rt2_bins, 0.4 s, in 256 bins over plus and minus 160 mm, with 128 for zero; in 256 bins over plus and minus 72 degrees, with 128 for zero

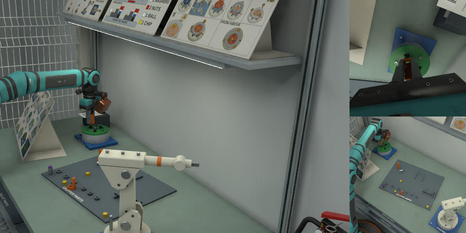R 845 8 105, 0 0 -100, 98 19 0, 17. Base. Camera -455 -1405 797, 78 54 -33, 58 -81 4

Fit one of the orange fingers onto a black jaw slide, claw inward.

0 127 127 122 128 128 128 254 128 128 128
